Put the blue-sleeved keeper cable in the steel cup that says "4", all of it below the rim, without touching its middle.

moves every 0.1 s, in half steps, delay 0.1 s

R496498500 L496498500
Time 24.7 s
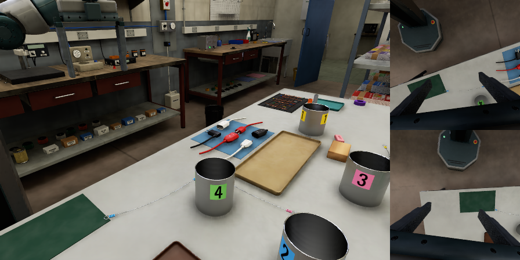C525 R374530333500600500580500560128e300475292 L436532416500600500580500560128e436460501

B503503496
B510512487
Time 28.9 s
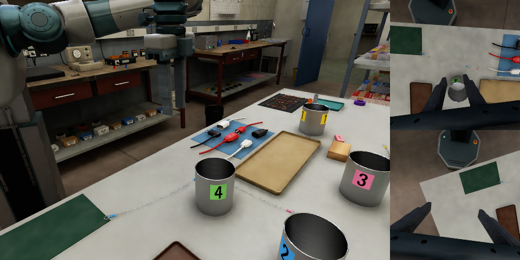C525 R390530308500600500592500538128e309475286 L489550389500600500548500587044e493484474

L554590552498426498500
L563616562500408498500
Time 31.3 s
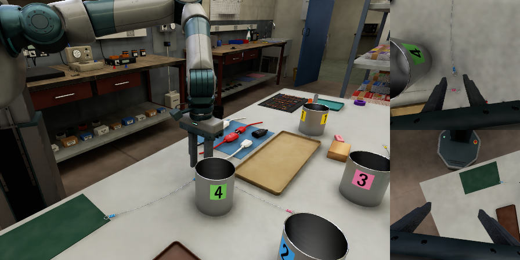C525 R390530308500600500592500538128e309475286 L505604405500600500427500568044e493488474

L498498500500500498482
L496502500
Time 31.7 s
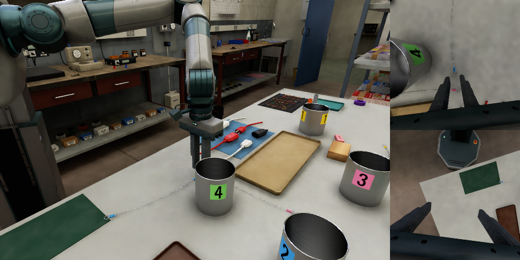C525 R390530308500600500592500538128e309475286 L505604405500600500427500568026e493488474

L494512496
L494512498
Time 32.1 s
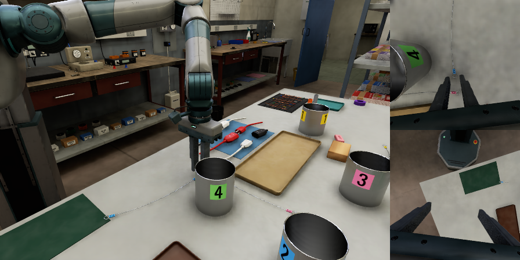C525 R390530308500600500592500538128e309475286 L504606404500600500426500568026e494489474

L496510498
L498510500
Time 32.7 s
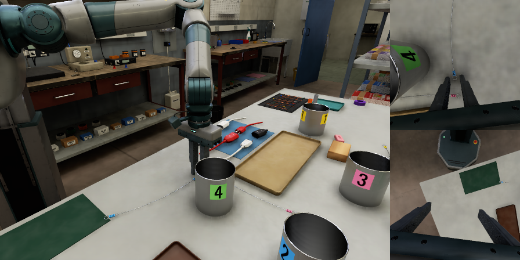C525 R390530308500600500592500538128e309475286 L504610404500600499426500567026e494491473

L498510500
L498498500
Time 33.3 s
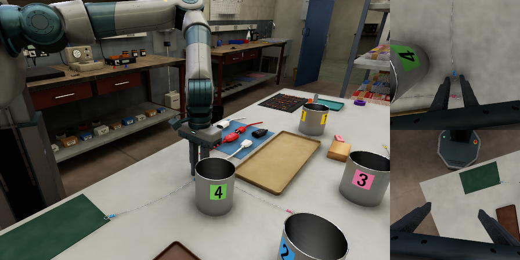C525 R390530308500600500592500538128e309475286 L504610404500600500426500567026e495492473

hold
L496498500500500500474
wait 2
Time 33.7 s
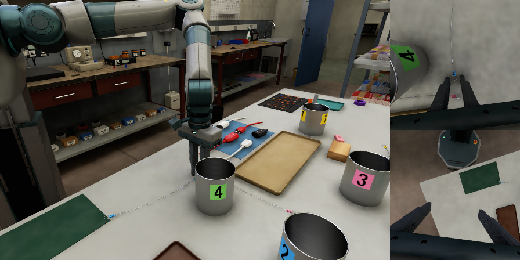C525 R390530308500600500592500538128e309475286 L504610404500600500426500567017e495492473

hold
hold
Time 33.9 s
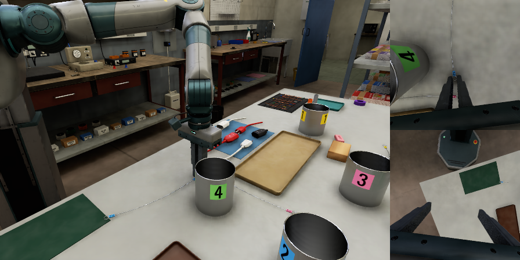C525 R390530308500600500592500538128e309475286 L504610404500600500426500567011e495492473

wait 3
L498488502500500498509
L498478500
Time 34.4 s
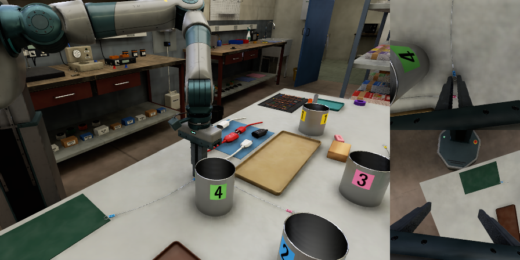C525 R390530308500600500592500538128e309475286 L504610404500600500426500567011e495492473

L496456498500500498509
L494436496
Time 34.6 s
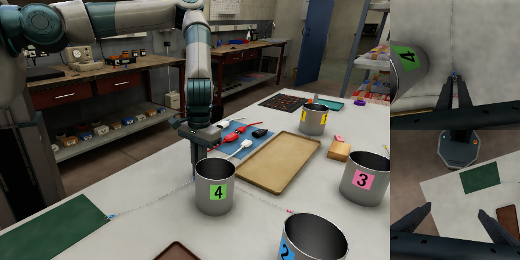C525 R390530308500600500592500538128e309475286 L504610404500600500426500567012e494491473

L492414495500500500509
L487396493
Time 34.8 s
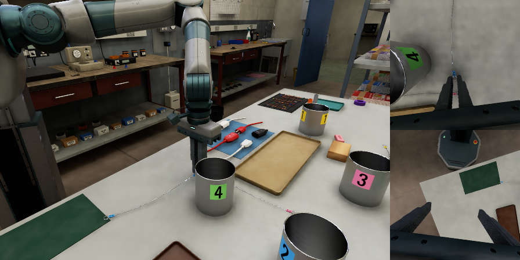C525 R390530308500600500592500538128e309475286 L504605404501600500426501567012e494489474

L487378491
L485366487
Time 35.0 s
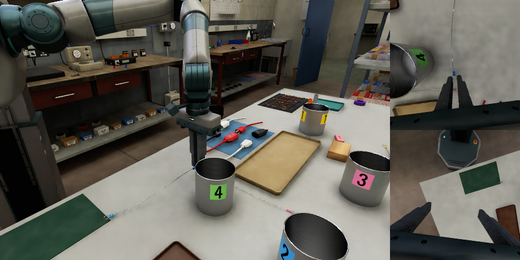C525 R390530308500600500592500538128e309475286 L503598403501600500426501567012e492485475

L483352485
L481344483
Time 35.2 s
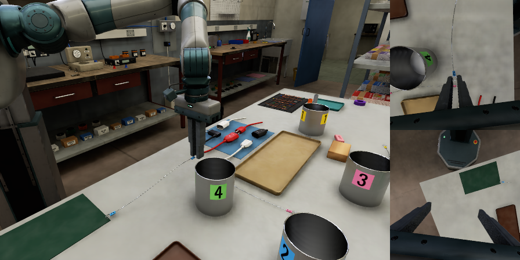C525 R390530308500600500592500538128e309475286 L502588402501600500426501567012e490480477

L483336483
L487332483
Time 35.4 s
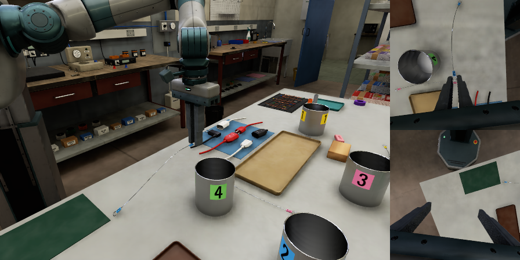C525 R390530308500600500592500538128e309475286 L501579401501600500426501567012e488475479

L497330482e488478507
L511330483e496484496
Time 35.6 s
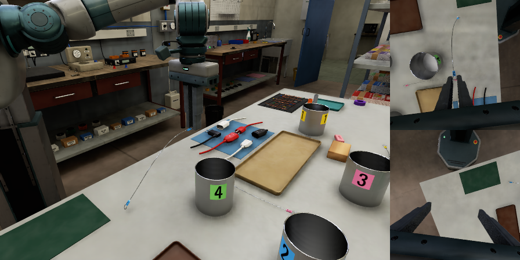C525 R390530308500600500592500538128e309475286 L500563399501600500426501568012e486471480

L529334482e503488484
L547340483e508482471
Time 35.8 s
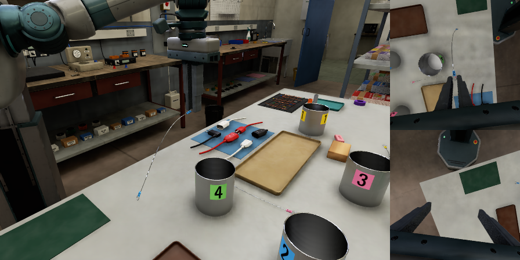C525 R390530308500600500592500538128e309475286 L500549398501600500426501567013e485469481

L563350483e509474459
L577360482e508462449
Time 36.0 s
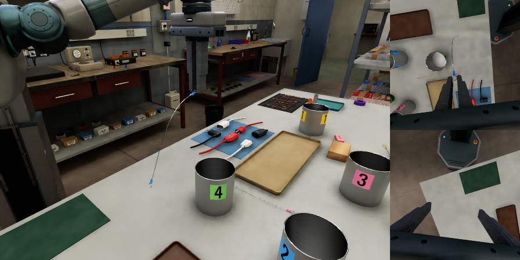C525 R390530308500600500592500538128e309475286 L504536396501600500426501568012e485468480

L587374484
L593390483
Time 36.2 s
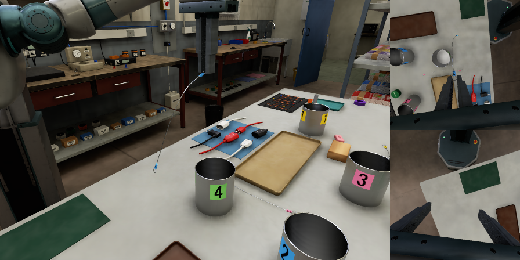C525 R390530308500600500592500538128e309475286 L510525395500600500426500568012e485465477

L593410485
L591432485
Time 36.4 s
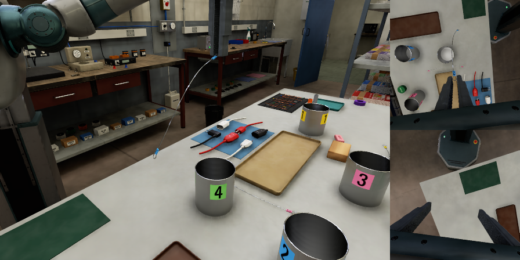C525 R390530308500600500592500538128e309475286 L517515394500600500426500568012e486461472

L583454486
L571474489500502498500
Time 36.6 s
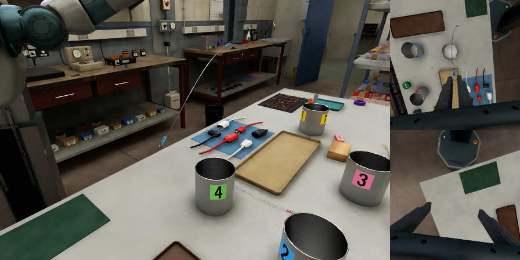C525 R390530308500600500592500538128e309475286 L524509392500600500426500568012e486457467

L558488492
L542496495
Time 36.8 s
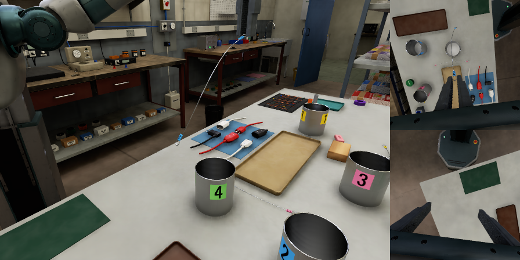C525 R390530308500600500592500538128e309475286 L529507391499600500426500568012e486455463

L526498498
L514498501
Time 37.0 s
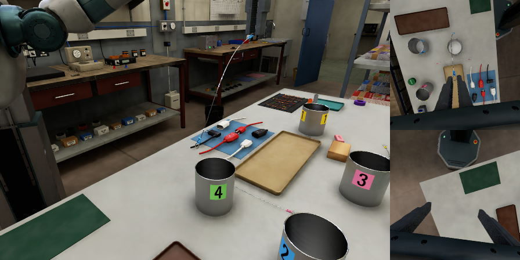C525 R390530308500600500592500538128e309475286 L534506391500600500427500568012e487454460

hold
hold
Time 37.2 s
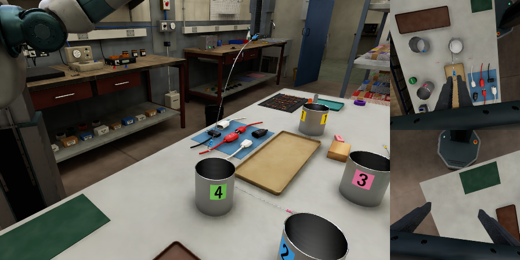C525 R390530308500600500592500538128e309475286 L537506390500600500427500568012e487454459

hold
hold
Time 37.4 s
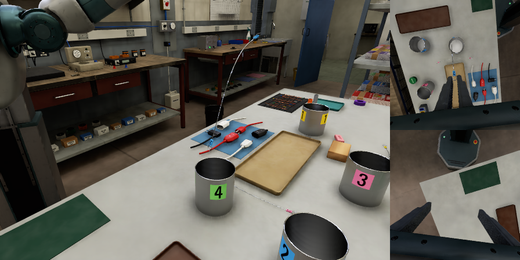C525 R390530308500600500592500538128e309475286 L537506390500600500427500568012e487454459

hold
hold
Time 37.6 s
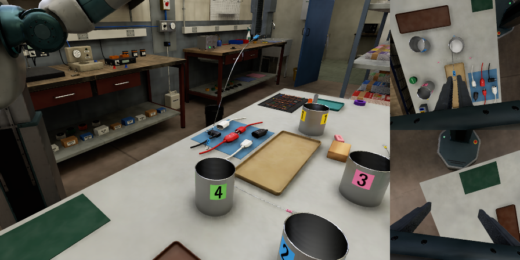C525 R390530308500600500592500538128e309475286 L537506390500600500427500568012e487454459

hold
hold
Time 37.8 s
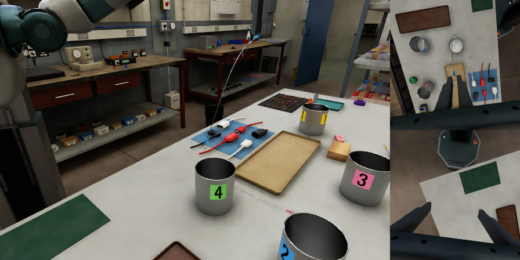C525 R390530308500600500592500538128e309475286 L537506390500600500427500568012e487454459

hold
hold
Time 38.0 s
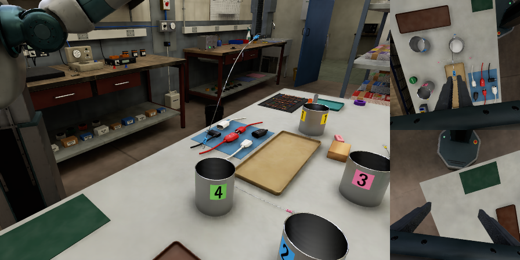C525 R390530308500600500592500538128e309475286 L537506390500600500427500568012e487454459

hold
hold
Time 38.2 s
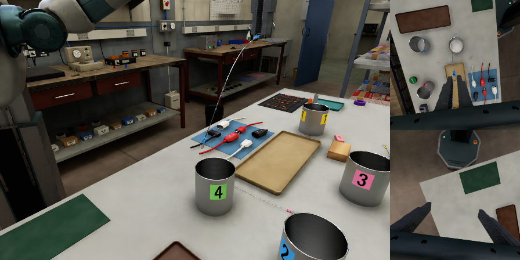C525 R390530308500600500592500538128e309475286 L537506390500600500427500568012e487454459

hold
hold
